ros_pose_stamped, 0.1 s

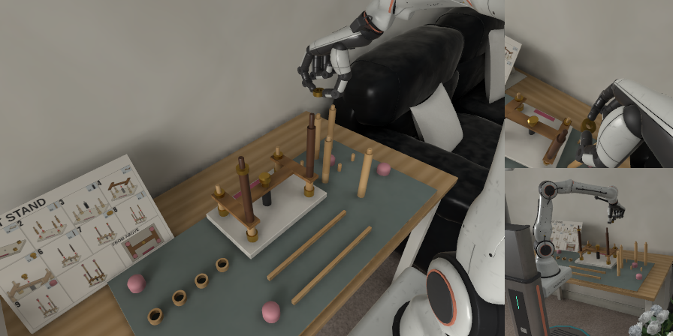R 569 -248 379, 5 18 -98, 100 0 5, 13, tips 25 42 154, 25 88 157, 9 64 89, -14 61 80, -31 59 72. Base. Camera 84 351 781, 62 -45 -65, -65 -76 -9
pose: {position: {x: 0.5687, y: -0.2479, z: 0.3789}, orientation: {x: -0.703, y: -0.704, z: -0.082, w: 0.049}}
gripper: {position: 0.0125}
thumb: {thumb_x: 0.0245, thumb_y: 0.0422, thumb_z: 0.1542}
index: {index_x: 0.0253, index_y: 0.0882, index_z: 0.1568}
middle: {middle_x: 0.0090, middle_y: 0.0639, middle_z: 0.0890}
ring: {ring_x: -0.0142, ring_y: 0.0605, ring_z: 0.0796}
little: {little_x: -0.0312, little_y: 0.0593, little_z: 0.0722}
base: {forward: 0.0000, left: 0.0000, turn_left: 0.000}

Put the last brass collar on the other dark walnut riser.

pose: {position: {x: 0.5594, y: -0.2147, z: 0.3755}, orientation: {x: -0.662, y: -0.742, z: -0.081, w: 0.066}}
gripper: {position: 0.0000}
thumb: {thumb_x: 0.0252, thumb_y: 0.0486, thumb_z: 0.1522}
index: {index_x: 0.0262, index_y: 0.0820, index_z: 0.1544}
middle: {middle_x: 0.0091, middle_y: 0.0633, middle_z: 0.0898}
ring: {ring_x: -0.0148, ring_y: 0.0602, ring_z: 0.0799}
little: {little_x: -0.0306, little_y: 0.0593, little_z: 0.0721}
base: {forward: 0.0000, left: 0.0001, turn_left: 0.000}
